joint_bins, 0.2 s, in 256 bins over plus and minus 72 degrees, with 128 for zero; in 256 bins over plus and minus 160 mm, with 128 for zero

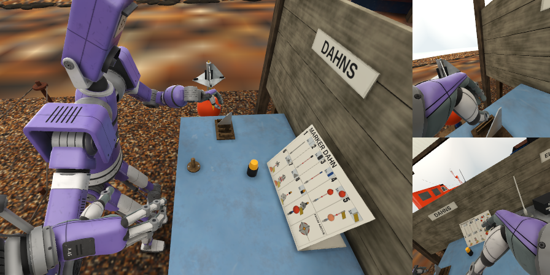R joints 14 55 80 115 112 -104 57, 262 -402 1290, 27 84 -47, 95 -31 0, 96, tips 15 -12 123, 21 106 124, 4 106 125, -13 107 122. L joints 30 37 -16 123 -12 -94 97, 504 329 982, 54 1 -84, -33 -92 -22, 23, tips 15 -28 125, 24 -66 125, 6 -66 125, -10 -40 66. Torso joints 482. Base. Camera 404 -607 1658, 2 71 -71, 100 -4 -2

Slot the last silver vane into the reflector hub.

128 128 128 128 128 128 128 255 128 128 128 128 128 128 128 128 128 128 128 128 125 121 128 124 118 130 140 60 128 128 128 128 128 128 128 128 128 128 128 128 128 128 128 128
